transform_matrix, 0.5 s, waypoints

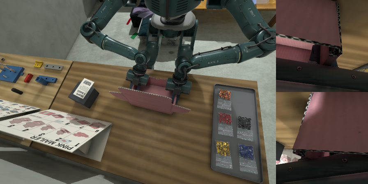R 508 -114 30, 51 -22 -83, 4 97 -23, 25. L 513 115 27, 44 -1 -90, 3 100 0, 9. Base. Camera 780 97 702, -37 -25 -90, -27 95 -16
right matrix: -0.856 0.040 0.515 0.508 -0.087 0.972 -0.220 -0.114 -0.509 -0.233 -0.829 0.030; gripper: 0.025
left matrix: -0.895 0.029 0.445 0.513 0.026 1.000 -0.014 0.115 -0.445 -0.001 -0.896 0.027; gripper: 0.009
base: 0.000 0.000 0.000

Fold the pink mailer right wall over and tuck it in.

right matrix: -0.857 0.046 0.514 0.509 -0.087 0.969 -0.232 -0.119 -0.509 -0.243 -0.826 0.016; gripper: 0.022
left matrix: -0.895 0.036 0.444 0.511 0.035 0.999 -0.010 0.117 -0.444 0.006 -0.896 0.022; gripper: 0.007
base: 0.000 0.000 0.001
